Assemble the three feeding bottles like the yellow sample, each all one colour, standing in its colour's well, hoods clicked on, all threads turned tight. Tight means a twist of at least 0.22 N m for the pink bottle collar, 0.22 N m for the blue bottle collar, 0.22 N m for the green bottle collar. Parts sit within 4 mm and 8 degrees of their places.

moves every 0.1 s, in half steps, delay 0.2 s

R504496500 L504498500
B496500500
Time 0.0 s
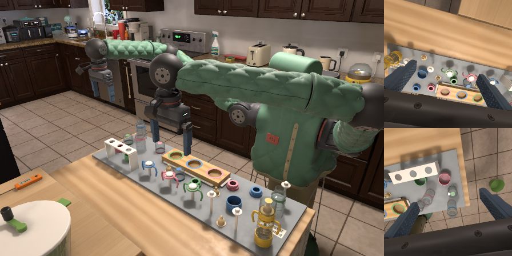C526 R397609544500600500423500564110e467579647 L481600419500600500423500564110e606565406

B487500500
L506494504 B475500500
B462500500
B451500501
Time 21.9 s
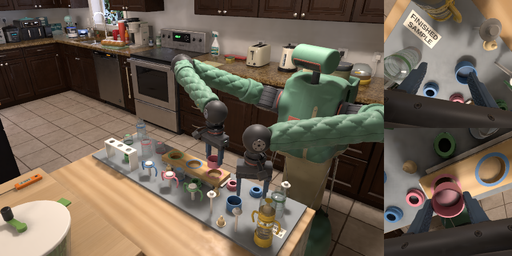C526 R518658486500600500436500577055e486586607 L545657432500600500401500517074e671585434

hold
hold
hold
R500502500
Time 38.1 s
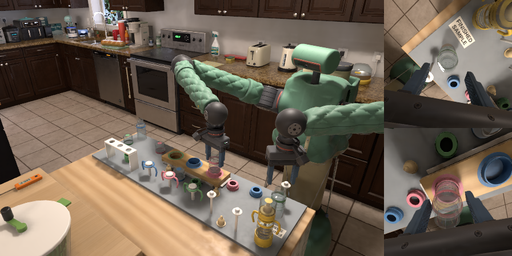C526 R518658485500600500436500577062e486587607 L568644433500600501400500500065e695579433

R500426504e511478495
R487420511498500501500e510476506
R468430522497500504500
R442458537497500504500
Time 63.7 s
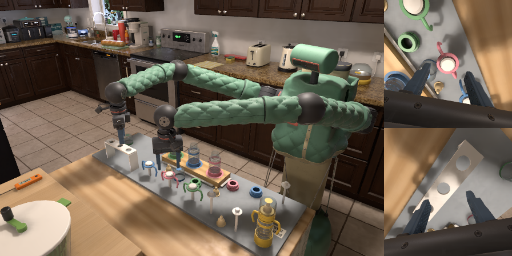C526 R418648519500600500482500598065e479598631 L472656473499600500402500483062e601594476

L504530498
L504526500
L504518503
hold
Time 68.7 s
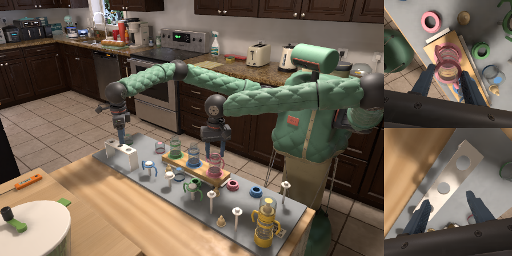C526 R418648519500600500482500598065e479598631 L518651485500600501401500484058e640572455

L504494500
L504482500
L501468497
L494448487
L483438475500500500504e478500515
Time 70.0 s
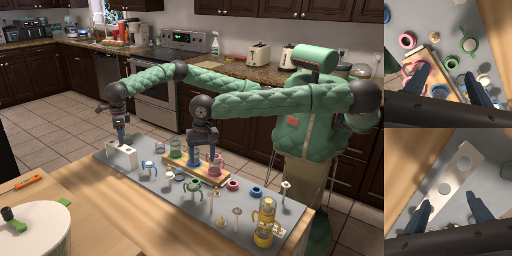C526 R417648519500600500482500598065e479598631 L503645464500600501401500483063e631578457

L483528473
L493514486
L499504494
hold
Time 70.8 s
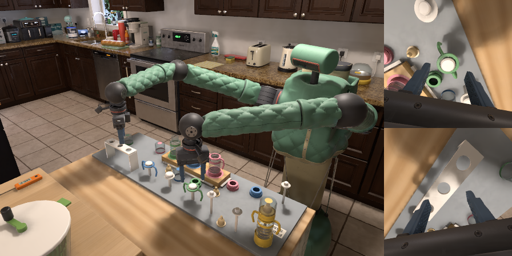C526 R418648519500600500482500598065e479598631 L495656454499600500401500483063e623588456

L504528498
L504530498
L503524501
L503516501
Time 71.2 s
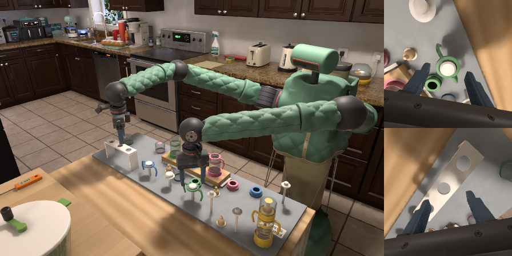C526 R418648519500600500482500598065e479598631 L495661454499600500401500483063e623589455

L503508501
Le478514510
hold
L503494501500500500478
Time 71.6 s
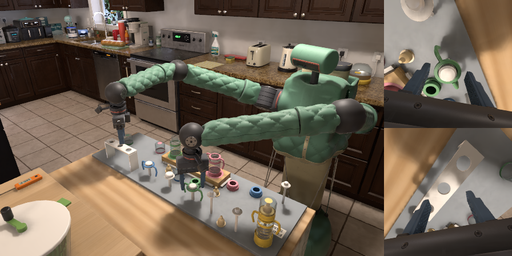C526 R418648519500600500482500598065e479598631 L495665454499600500401500483063e623592455

hold
hold
hold
hold
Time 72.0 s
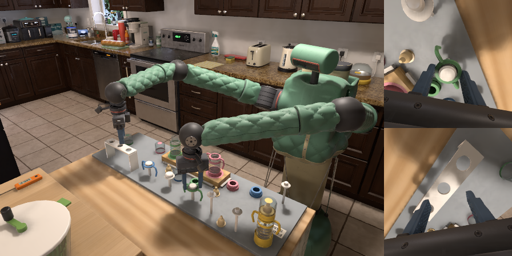C526 R418648519500600500482500598065e479598631 L495664454500600500401500483046e622590455

hold
L504490500
L504476500
L504454503
L501432506
L499416516
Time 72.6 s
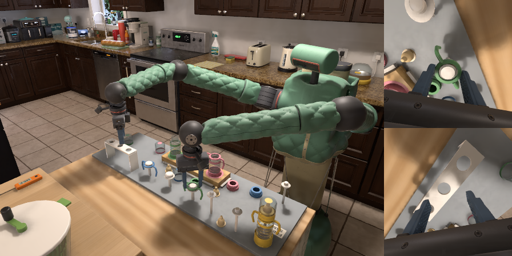C526 R417648519500600500482500598065e479598631 L495661454500600501401500483046e623590455

L496410533
L489416552
L484426568e459482549
L480438583e454484553
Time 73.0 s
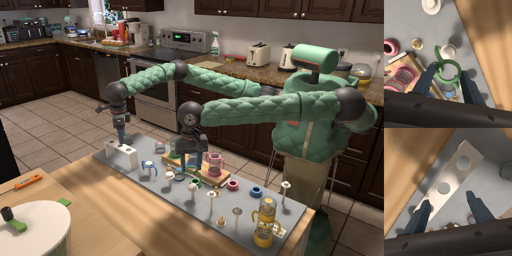C526 R418648519500600500482500598065e479598631 L494644459499600500401500483046e623584459

L478448593e451490555
L477456595e449496556
L476458598e448498558
L475460601500502500500
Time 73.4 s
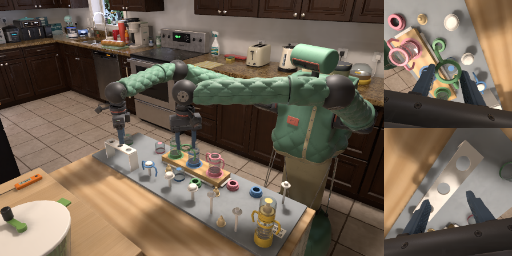C526 R417648519500600500482500598065e479598631 L489632477500600500401500483046e618576468

L476464603
L476476603
L475490601
L477512591e446520555
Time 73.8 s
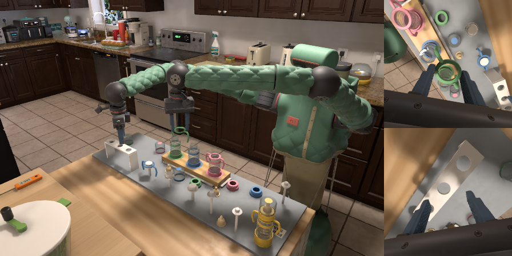C526 R418648519500600500482500598065e479598631 L483625498500600500401500484046e611572480

L482540578e451530541
L487556557e457538525
L493562537e464542513
L499554521e470540508
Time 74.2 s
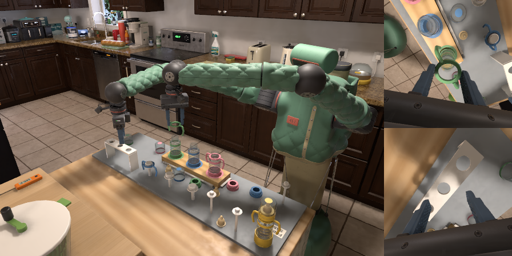C526 R418648519500600500482500598065e479598630 L477630516500600500401500484046e604573489

L501536511e477534507
L503518505
L504508503
hold
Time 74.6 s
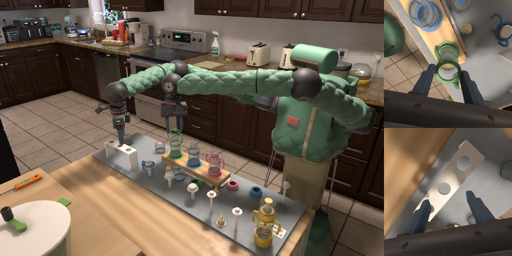C526 R418648519500600500482500598065e479598630 L476641520500600500401500484046e601576490

hold
hold
L504502498
L504508500
L504516500
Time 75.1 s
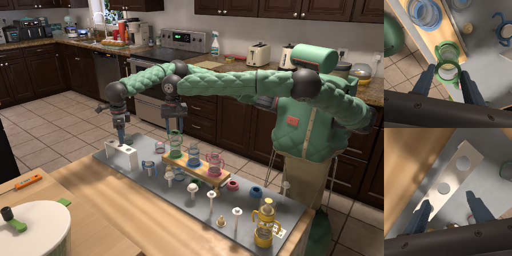C526 R418648519500600500482500598065e479598631 L476642520500600500401500484046e600577490

L503520501
L503520501
L503520501
L504518500
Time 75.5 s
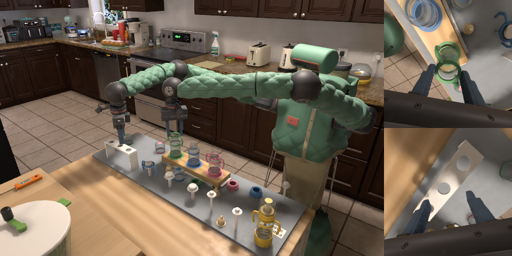C526 R418648519500600500482500598065e479598631 L476645520500600500401500484046e600578489

L504514500
L504510500
L503506501
hold
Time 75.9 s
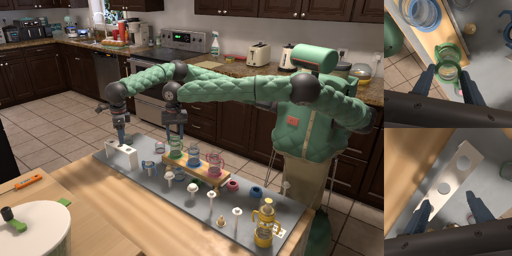C526 R418648519500600500482500598065e479598631 L476650520500600500401500484046e600580488

hold
hold
L504498500501502502514
hold
L504498498500500500500
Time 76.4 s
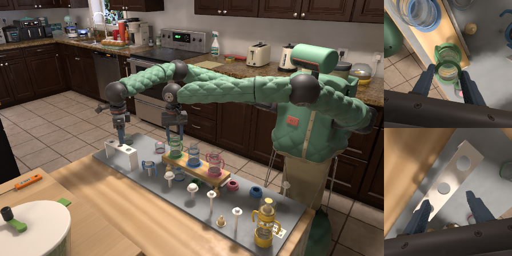C526 R418648519500600500482500598065e479598631 L476651520500600500401500484046e599581488

hold
L503488501
L504474500
L514454493
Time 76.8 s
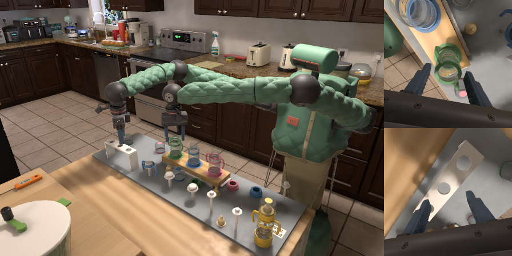C526 R418648519500600500482500598065e479598631 L476651520500600500401500484060e599581487

L527438483e509486500
R509494496 L543432470
R520494486 L560440458
R535496472 L574458447500500500474
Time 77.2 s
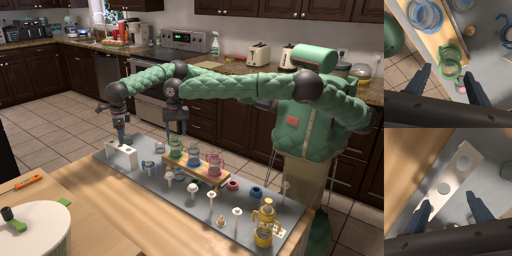C526 R417648519500600500482500598065e479598631 L478643519500600500401500484060e603577487

R553500459e500498462 L584478440e559486443
R566502448e502496457 L588494438e561490442
R575504439e502498453 L590502437e563496441
R582510434499500498500e503502445 L591510436e564504438
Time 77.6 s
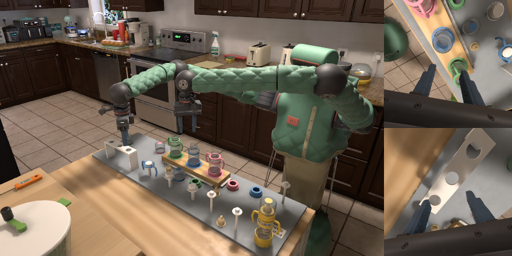C526 R424648513500600500482500598065e480597628 L493635508499600500401499485034e617569476

R579512438e503502445 L590510437500498500500e563508443
R570516447e502506448 L588510438e564508445
R558520454e502508453 L590510437e567510446
R541520469 L590512437e566514448
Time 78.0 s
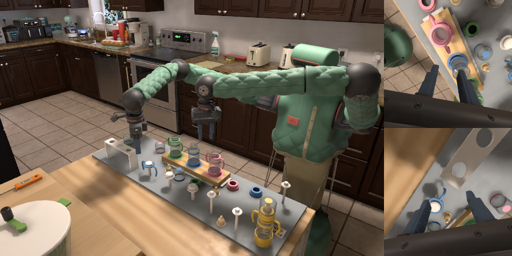C526 R440651500500600500483500598065e481595621 L511637495499600500401499484034e635566463

R523514484 L588512438e568516452
R513506494 L588510438e570516455
R505500497 L590510437e572518456
L589510440e571520459
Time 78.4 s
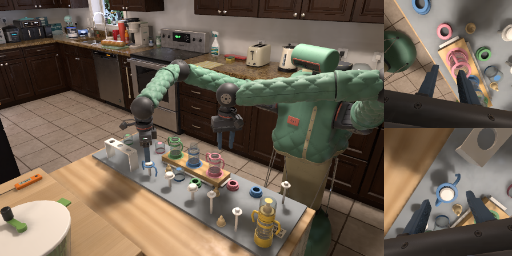C526 R449655493500600500482500598065e481595616 L530640481499600500401499484034e653565452

L591512436e575522462
L591512436501498497500e574524464
L588512438e573526467
L586512439e574528469
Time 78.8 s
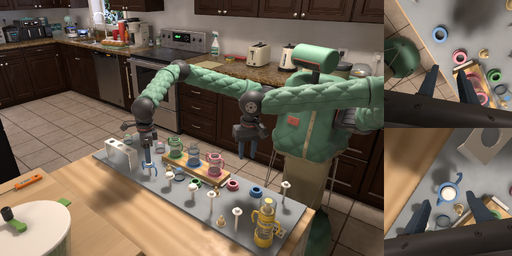C526 R449656492500600500482500598065e481595616 L549643468499600500401499484034e673567444

L586512439500500500500e574530473
L581510443e571528477
L570508451e556526482
L551506467
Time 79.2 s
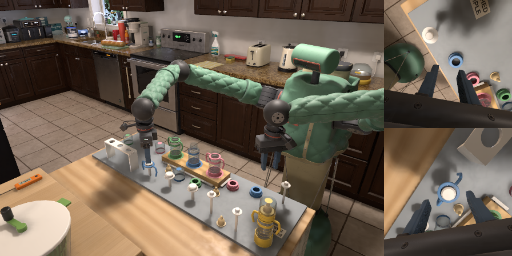C526 R449656492500600500482500598065e481595616 L567646454499600501401500483034e692571438

L532504478
L517502490
hold
hold
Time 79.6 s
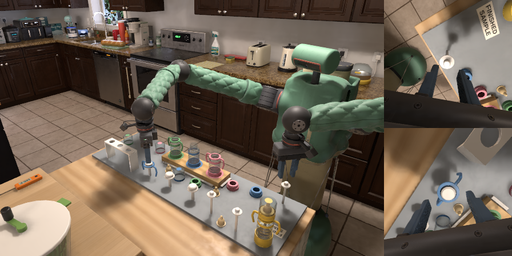C526 R449655492500600500482500598065e481595616 L578648446499600501401499483034e704575436

L503496501
hold
R504502503
R504514503
R504524503
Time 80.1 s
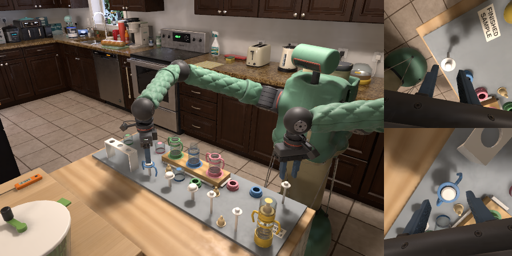C526 R449656492500600500482500598065e481595616 L579648446500600501401500483034e705575435

R503530501
R503528501
R504522500
R504510500
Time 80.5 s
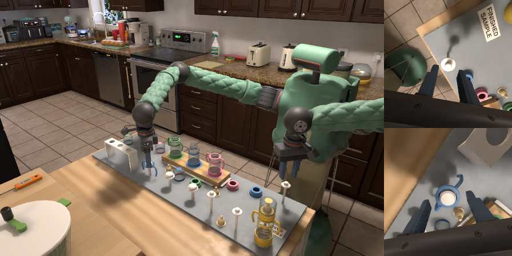C526 R449662493500600500483500598065e480597616 L579648446500600501401500483034e705575435

hold
hold
R503496501500500500477
hold
hold
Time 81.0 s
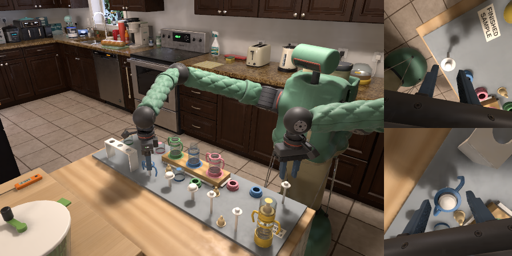C526 R449664493500600500482500598065e479599616 L579648446500600501401500483034e705575435

hold
R504494500
R504482500
R504466500e507490481
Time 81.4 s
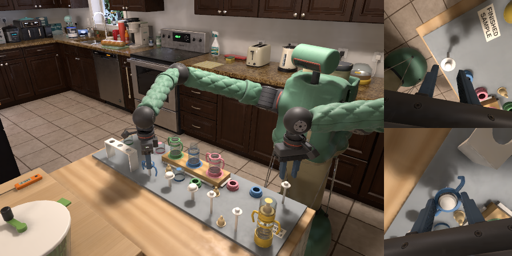C526 R449664493500600500483500598047e479599616 L579648446500600501401500483034e705575435

R512442501e510478484
R521422503
R535410508
R547406511e514468498
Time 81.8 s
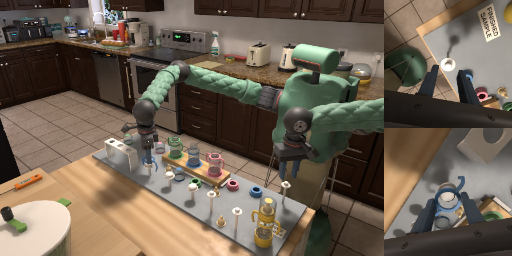C526 R451656493500600500482500598047e481596616 L579648446500600501401500483034e705575435

R562410514e514464502
R574420515e513468505
R586432518e512472507
R595442518e512474507
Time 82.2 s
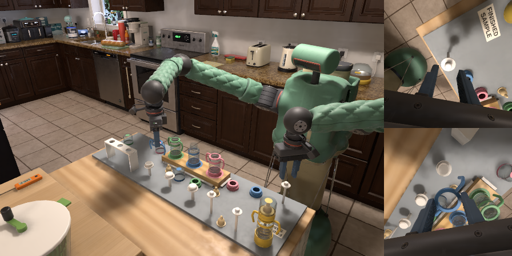C526 R461637495500600500482500598047e483588620 L579648446500600501401500483034e705575435

R601460520e511480508
R603478521e506486508
R594508519e500498504
R581534516e496508500
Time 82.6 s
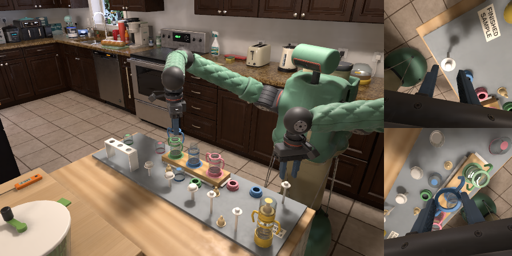C526 R481628499500600500482500598047e486581625 L579648446500600501401500483034e705575435

R557554513e493518495
R535556508e491520491
R520546504
R510530502
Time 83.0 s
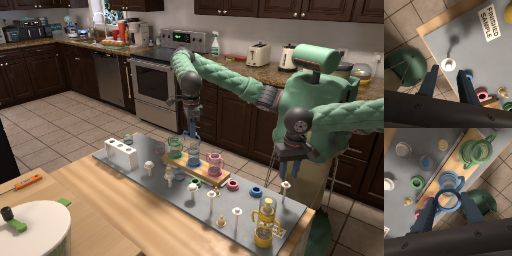C526 R495636502500600500483500598047e486582629 L579648446500600501401500483034e704575435

R505514502
hold
R503498501
hold
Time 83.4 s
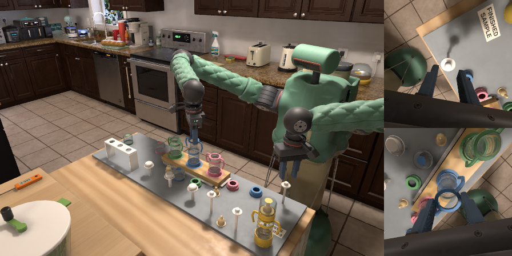C526 R497642503500600500482500598047e485584629 L579648446500600501401500483034e704575435

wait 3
R503502501 L501514502
R500506500 L501532502
R500514500 L501536502
R502520499 L501528502e483512493
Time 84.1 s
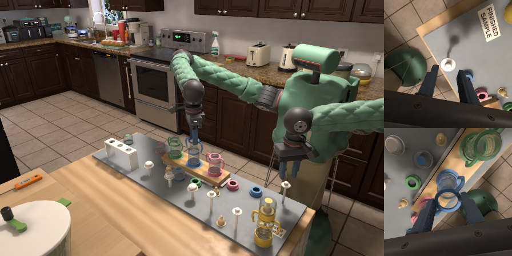C526 R497642503500600500482500598047e485584629 L579649446500600501401500483034e704576435

R503522501 L503516501
R503518501 L503502501
R504518503
R503516501
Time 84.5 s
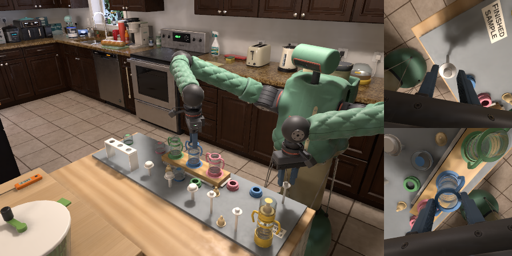C526 R497647502500600500482500598047e484586629 L578656446500600501401500483034e703578434

R503512501
R503506501
hold
hold
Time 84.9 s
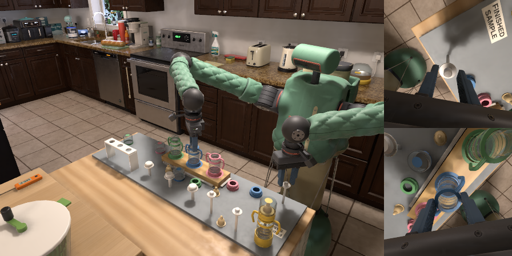C526 R497651503500600500482500598047e483588628 L578656446500600501401500483034e703578434

R503498501500500500513 L503496501500500500475
hold
hold
hold
hold
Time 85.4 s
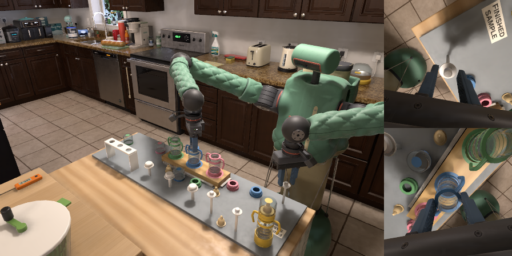C526 R497651503500600500482500598049e483588629 L578656446500600501401500483031e703578434

L503498501
R503494501 L503496501
R503482501e504492485 L499486503
R498466501 L492472506
R486446509500494500500 L477456518
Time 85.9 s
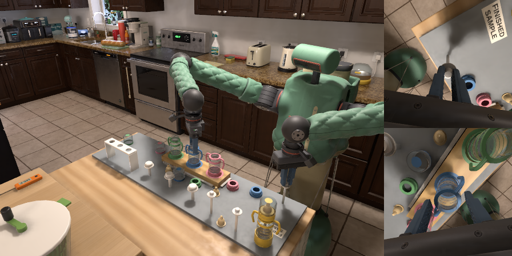C526 R497651503500600500482500598060e483588629 L578656446500600501401500483014e703578434

R470436517500490500500 L463448529
R446442526500484500500e500500513 L448444539e435474518
R428460535501478502482e498508519 L437444544e424472521
R413482542501474502500e492522524 L428444548e416474525
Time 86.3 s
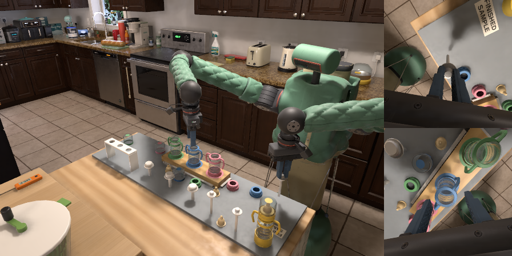C526 R493641504501600500479500598060e484586631 L573648449500600501401500483014e698574436

R408502544500472500500e487534524 L427448551e415480526
R407516542500472500500e486538522 L429452550e413482526
R409522542499474503500e487536519 L429454550e414484528
R413526542499474503500e487534515 L428456548e412488529
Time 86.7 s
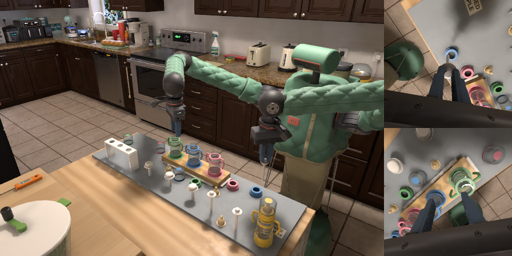C526 R476638512501600500461500592041e483589638 L558637459500600501402500483014e684567442

R412528542501472502500e488536512 L427456551e409490533
R412528542501472502500e488534508 L429458550e411494536
R412530542501472502500e489532505 L427458551e410496539
R413534542501474502500e490532503 L428458548e411498541
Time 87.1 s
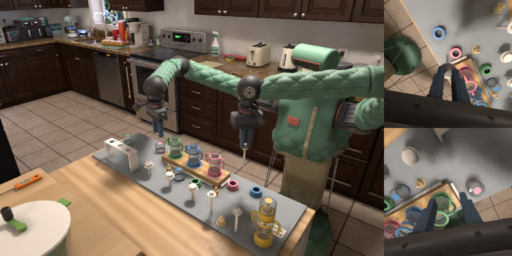C526 R455644521500600500444500583042e480597645 L542628469500600501402500483014e668562449

R419536539500476500500e490530498 L430464549e412502542
R435538531500480500500e490528494 L442478541e422508535
R451534523499486503500e491524491 L454488533
R477522511499492503500 L474496519
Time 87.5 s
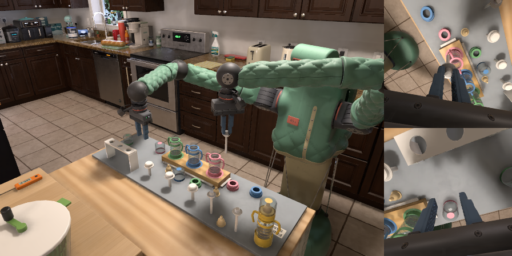C526 R437652530501600500429500570042e479603649 L526620480500600501402500483014e652559458

R491512504501496502500 L489500510
R498504501 L499500503
R503498501 L503498501
hold
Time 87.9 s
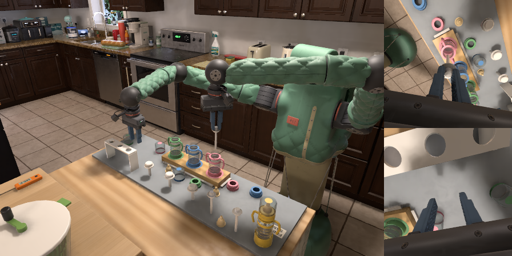C526 R429658533500600500423500564042e478606650 L518619485500600501401500483014e645560462

hold
L503502501
L504510500
L504526500
